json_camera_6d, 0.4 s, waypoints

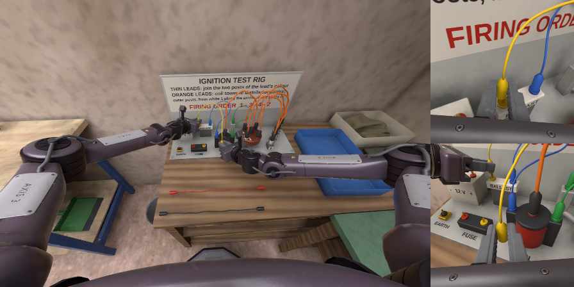R 36 1 677, -43 -31 85, 88 -36 32, 13. L -96 -129 802, 40 -35 85, 90 32 -29, 13. Base. Head -3 48. Camera 645, 0 -67 -74
{"right": {"position": [0.036, 0.001, 0.677], "rotation": [-0.203, -0.881, -0.426, 0.879, -0.356, 0.318], "gripper": 0.013}, "left": {"position": [-0.096, -0.129, 0.802], "rotation": [0.169, -0.880, -0.445, 0.901, 0.320, -0.292], "gripper": 0.013}, "base": [0.000, 0.000, 0.000], "head": [-0.058, 0.839]}

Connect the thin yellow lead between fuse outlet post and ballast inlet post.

{"right": {"position": [0.036, -0.001, 0.683], "rotation": [-0.201, -0.884, -0.422, 0.879, -0.353, 0.321], "gripper": 0.000}, "left": {"position": [-0.096, -0.122, 0.809], "rotation": [0.185, -0.891, -0.415, 0.899, 0.324, -0.294], "gripper": 0.000}, "base": [0.001, 0.000, -0.001], "head": [-0.059, 0.839]}
